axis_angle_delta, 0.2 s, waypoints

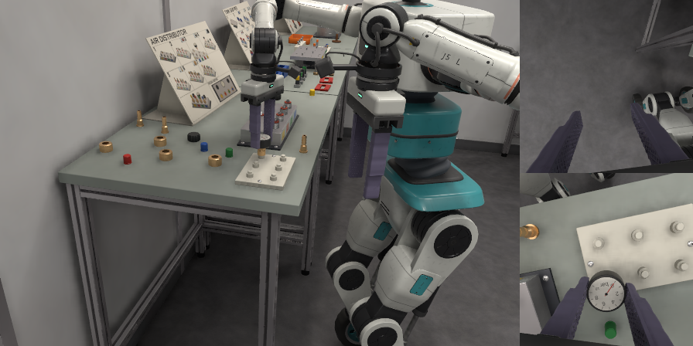R 401 -64 923, 0 -1 -100, 68 74 0, 49. L 300 400 1029, 0 0 -100, 0 -100 0, 68. Base. Camera 595 1098 1390, -15 -89 -43, -99 15 2

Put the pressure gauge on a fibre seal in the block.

right position: -0.1 -0.2 2.2; rotation: 0.64 -0.51 0.58 0.9; gripper: 3.9
left position: 0.0 0.0 0.0; rotation: 1.00 -0.02 0.05 0.1
base: 0.0 0.0 0.0
